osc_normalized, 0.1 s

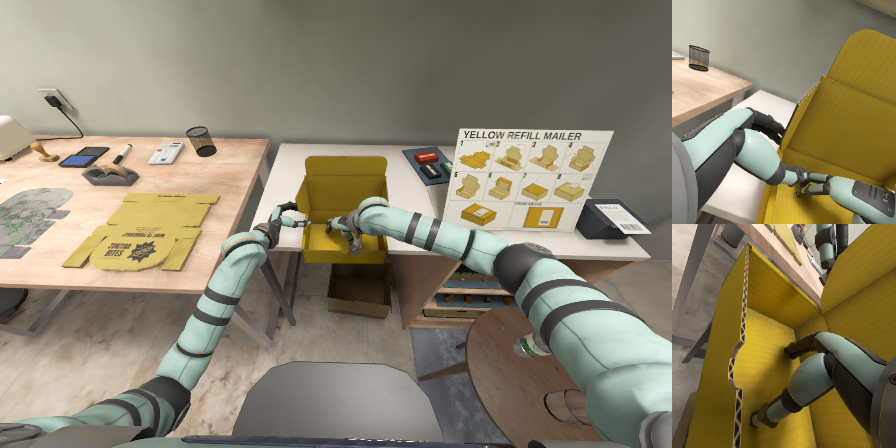R 512 -2 12, 8 -4 -100, 62 79 2, 81, tips 13 -10 103, 18 89 104, 3 90 105. L 512 102 118, 44 -80 -41, -88 -48 0, 47, tips 13 -11 105, 17 -72 105, 4 -69 105. Base. Head 1 47. Camera 100 2 574, 64 2 -77, 2 -100 0

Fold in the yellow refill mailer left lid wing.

[-0.002, -0.001, 0.001, 0.000, 0.000, 0.000, -0.78, 0.000, 0.000, 0.000, 0.000, 0.000, 0.000, 0.000, 0.000, 0.000, 0.011, -0.080, -0.001, 0.001, 0.000, 0.041, -0.10, 0.000, 0.000, 0.000, 0.001, 0.008, -0.002, 0.000, 0.000, 0.000, 0.000, 0.000, 0.000, 0.000, 0.000]
